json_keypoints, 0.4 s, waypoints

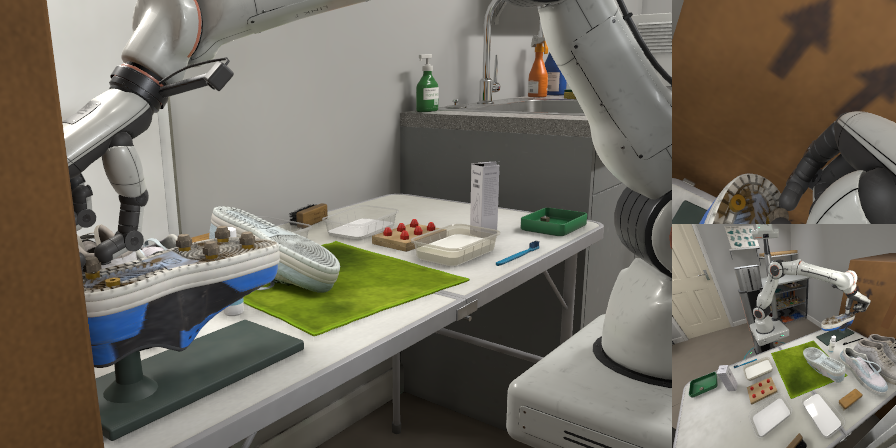R 500 531 859, 1 3 -100, 12 99 3, 2, tips 25 50 154, 26 82 157, 9 63 90, -14 61 80, -32 60 73. Base. Camera -164 844 1072, 66 -71 -24, -73 -68 -3
{"arm": {"points": [498.6, 528.0, 979.0, 498.4, 520.5, 858.8, 500.9, 541.8, 859.4], "thumb": [25.0, 49.6, 154.4], "index": [25.6, 81.5, 156.9], "middle": [9.1, 63.3, 89.9], "ring": [-14.3, 61.1, 79.6], "little": [-31.6, 59.8, 72.7]}, "base": [0.0, 0.0, 0.000]}

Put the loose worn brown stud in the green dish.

{"arm": {"points": [500.8, 530.5, 977.8, 502.8, 525.0, 857.6, 493.6, 542.7, 858.2], "thumb": [25.0, 55.0, 152.3], "index": [26.6, 74.6, 153.6], "middle": [9.1, 63.2, 90.3], "ring": [-14.3, 60.7, 79.7], "little": [-31.0, 59.5, 73.0]}, "base": [0.1, 0.1, 0.000]}
